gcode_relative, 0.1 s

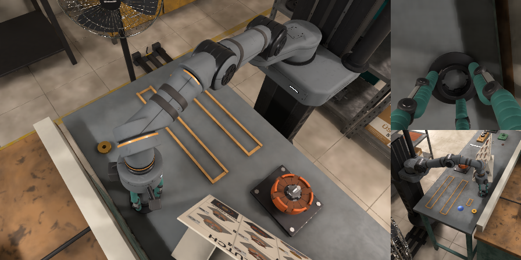R 742 86 26, 11 0 -99, 86 50 9, 54. Base. Camera 787 338 752, -34 -39 -85, -79 62 3

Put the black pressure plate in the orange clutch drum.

G91 G1 X-0.1 Y-0.2 Z5.1 A0.0 B0.0 C0.0 S44.6
